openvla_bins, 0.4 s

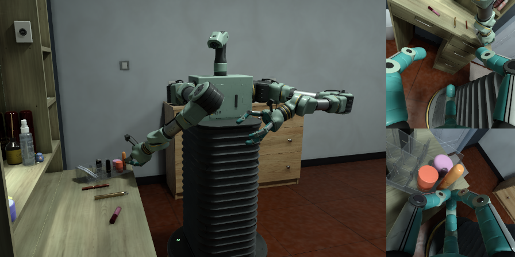R -281 147 1402, -60 43 68, 68 -18 71, 0, tips 0 -8 146, 5 4 145, -5 4 146. L 204 18 1190, -88 46 -11, -48 -84 27, 88, tips 0 52 147, 45 -26 146, -45 -26 147. Camera 488, -1 -98 -21

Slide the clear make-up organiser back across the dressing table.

87 130 120 127 107 123 45 128 128 128 128 128 128 128 128 128 128 128 128 128 128 128 158 128 128 128 128 128 128 128 128 128
